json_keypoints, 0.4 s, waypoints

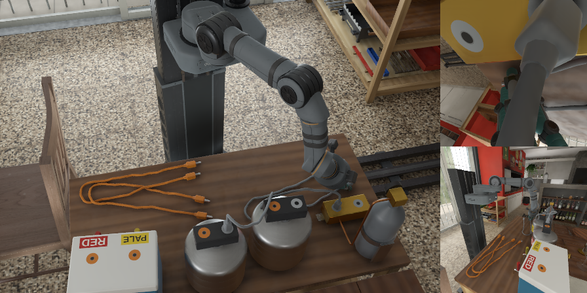R 552 307 24, -9 60 -79, 13 -78 -61, 21. Base. Camera 1185 -429 1265, -58 25 -77, 39 92 1
{"arm": {"points": [563.6, 235.3, 119.5, 549.7, 323.3, 36.6, 555.1, 291.4, 11.8]}, "base": [0.0, 0.0, 0.000]}

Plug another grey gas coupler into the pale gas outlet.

{"arm": {"points": [569.3, 273.6, 181.1, 555.4, 311.8, 67.8, 562.3, 293.7, 62.6]}}
